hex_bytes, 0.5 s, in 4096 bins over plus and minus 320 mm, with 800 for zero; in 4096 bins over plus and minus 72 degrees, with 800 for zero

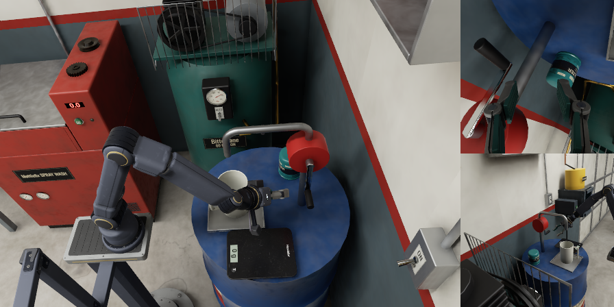R 60 882 606, 57 64 51, -82 45 35, 49. Camera 1073, -7 75 66, 100 9 0

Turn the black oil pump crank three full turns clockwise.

8B26678997FC8545B37A3
